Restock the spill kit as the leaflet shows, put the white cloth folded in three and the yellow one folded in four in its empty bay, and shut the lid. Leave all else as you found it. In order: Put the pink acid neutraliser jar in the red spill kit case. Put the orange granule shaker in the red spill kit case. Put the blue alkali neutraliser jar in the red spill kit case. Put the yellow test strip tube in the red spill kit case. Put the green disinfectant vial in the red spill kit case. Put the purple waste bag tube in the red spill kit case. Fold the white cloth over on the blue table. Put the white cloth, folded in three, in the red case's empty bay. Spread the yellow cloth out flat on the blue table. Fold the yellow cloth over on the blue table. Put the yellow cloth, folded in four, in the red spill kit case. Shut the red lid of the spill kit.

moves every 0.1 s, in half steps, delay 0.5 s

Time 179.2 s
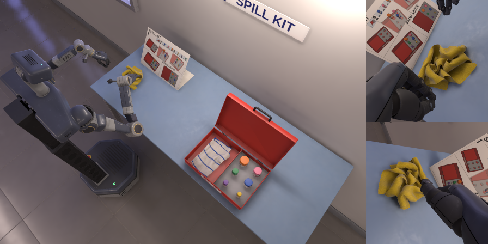C562 R391856507500600500504500600000t555588586i518603625m503601626r484609618l461606599e406843415 L339856554500600500401500487000t515459624i521449626m504450624r487449622l472447609e245830526

R496512513500506500500i500495498r500501496 L519506507500494500500
R492532541500520500500 L549518524500484500500
R491546562500528500500 L573526537500480500500
R489548568500530500500e484496548 L578528541502478501500
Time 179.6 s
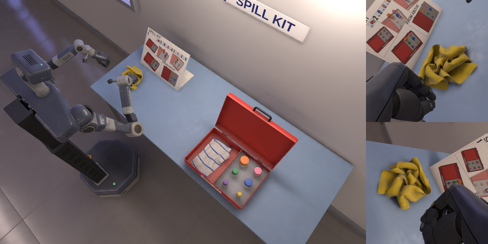C562 R391856507500600500504500600000t524547582i517553626m506543578r490539571l478539562e406843415 L339856554500600500401500487000t515459624i521449626m504450624r487449622l472447609e245830526

R488548565502530501500e483492551 L578528539502476501500
R488546563502530499500 L577526536502476499500
R491534547502524499500 L576526538502478499500
R494514521 L578526539502478499500e577486520
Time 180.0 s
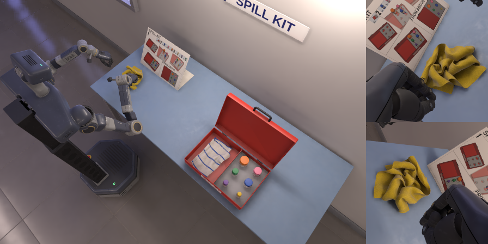C562 R390861513500600500514500599000t521544580i517548624m506544575r490540567l478539560e405844418 L346859557500600500402500479000t515459624i521449626m504450624r487449622l472447609e249830528

R499502504 L578526539502476499500e581482517
L579526537502476499500e587484510
L561520528501482498500e569486505
L528508512e535494502
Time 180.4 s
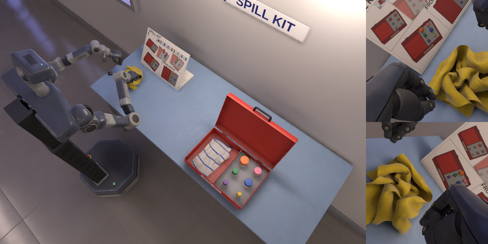C562 R388872528500600499535501594000t521544580i517548624m506544575r490540567l478539560e401843429 L364866567499600500407499463000t515459624i521449626m504450624r487449622l472447609e264830535

L505498504502498499500
hold
hold
hold
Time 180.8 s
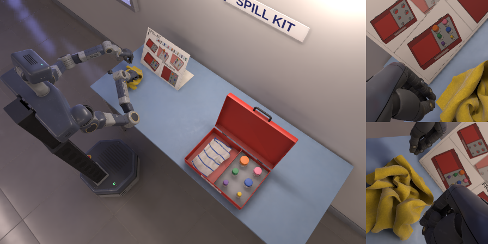C562 R387873530500600500538500593000t521544580i517548624m506544575r490540567l478539560e400842432 L381872575499600500415499448000t515459624i521449626m504450624r487449622l472447609e282826538

hold
R503500497
hold
hold
